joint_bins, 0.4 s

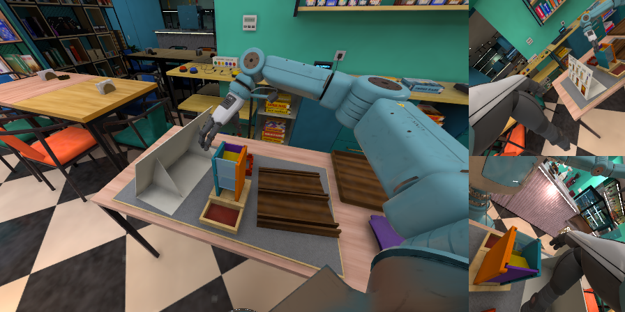R joints 105 46 -88 78 128 -79 -77, 541 -200 1019, 12 7 -99, -26 96 4, 96, tips 15 -25 116, 21 116 118, 4 116 120. L joints 135 36 -58 19 89 -112 -47, 540 412 1304, 4 -10 -99, -70 71 -10, 96, tips 15 12 123, 21 -106 124, 4 -106 125. Torso joints 254. Base. Head -28 42. Camera 164 -39 1315, 66 -35 -67, -47 -88 0

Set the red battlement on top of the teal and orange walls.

115 129 123 106 114 152 152 255 128 128 129 128 127 128 129 128 128 128 128 128 128 128 128 128 255 128 128 128 128 128 128 128 128 128 128 128 128 128 128 128
